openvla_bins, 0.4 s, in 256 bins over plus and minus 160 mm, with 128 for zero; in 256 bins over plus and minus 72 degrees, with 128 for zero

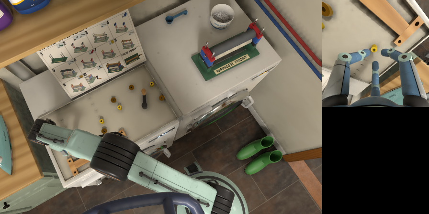R -398 157 1056, 0 29 96, -82 55 -17, 31, tips 0 -23 146, 20 12 147, -20 11 146. Base. Camera 1125, 0 -29 -96

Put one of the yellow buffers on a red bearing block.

132 131 156 128 128 127 56 128 128 128 128 128 128 128 128 128 128 128 128
